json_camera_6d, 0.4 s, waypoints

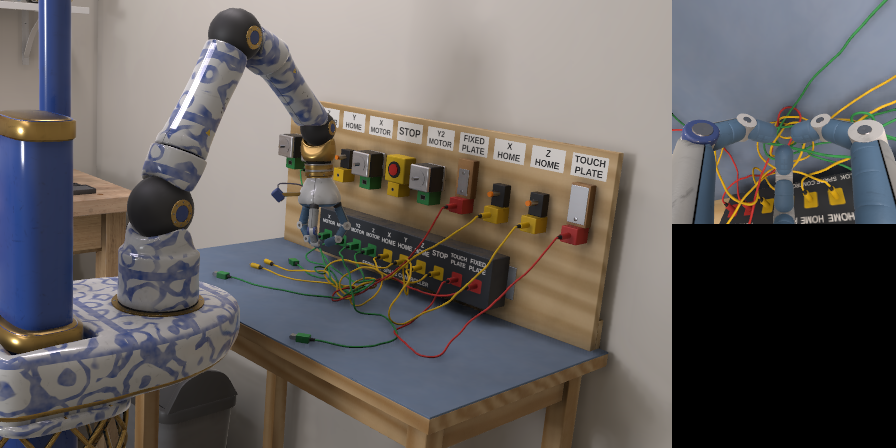R -33 48 1824, 2 99 13, 27 -13 95, 17, tips 0 -16 132, 14 8 132, -14 8 132. Base. Camera 582, 7 -97 -23
{"arm": {"position": [-0.033, 0.048, 1.824], "rotation": [-0.962, -0.018, 0.272, 0.271, -0.134, 0.953], "gripper": 0.017, "thumb": [0.000, -0.016, 0.132], "index": [0.014, 0.008, 0.132], "middle": [-0.014, 0.008, 0.132]}, "base": [0.000, 0.000, 0.000]}

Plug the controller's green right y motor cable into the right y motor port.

{"arm": {"position": [-0.032, 0.063, 1.771], "rotation": [-0.637, -0.131, 0.759, 0.769, -0.038, 0.639], "gripper": 0.016, "thumb": [0.000, -0.017, 0.132], "index": [0.015, 0.007, 0.133], "middle": [-0.014, 0.008, 0.132]}, "base": [0.000, 0.000, 0.000]}
